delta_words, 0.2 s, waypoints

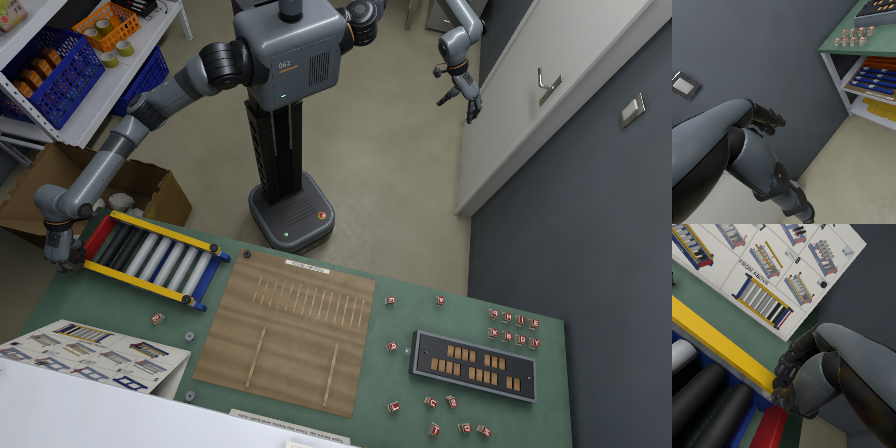R -695 1072 351, 0 100 0, -25 -1 -97, 17, tips 14 30 123, 25 61 124, 6 66 125, -13 40 61. L 493 855 857, 0 100 0, -85 0 53, 96, tips 17 13 122, 29 -106 123, 6 -107 125, -18 -107 121. Base. Camera 1178, 8 90 43, 100 -9 0

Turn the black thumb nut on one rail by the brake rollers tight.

R left 1 away 1 cw 10 close 17t508535484i499484494m500480490r500500498 L left 1 B500500500
